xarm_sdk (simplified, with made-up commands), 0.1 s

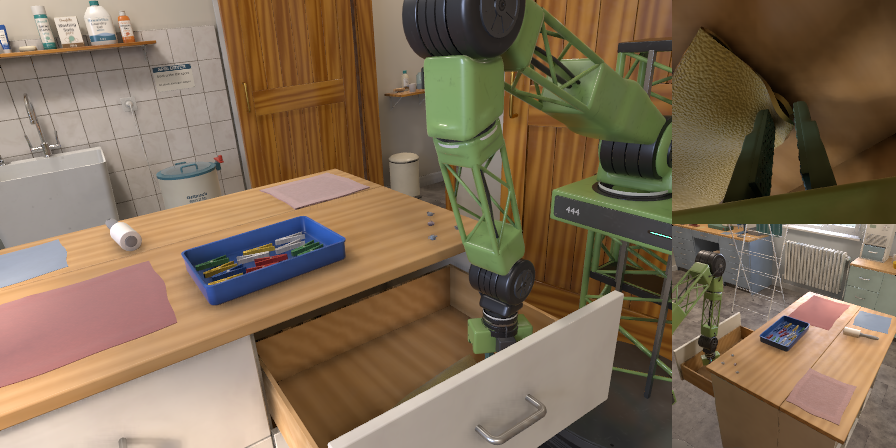R 564 59 619, 0 0 -100, -88 47 0, 20. Base. Camera 1146 568 1284, -42 -83 -37, -87 48 -10
arm.set_servo_cartesian([563.8, 58.8, 619.0, 179.9, 0.1, -117.8])
arm.set_gripper_position(162)
base.move(0.0, 0.0, 0.0)

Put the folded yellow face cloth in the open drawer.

arm.set_servo_cartesian([554.7, 63.6, 627.9, 179.8, 0.1, -117.9])
arm.set_gripper_position(364)
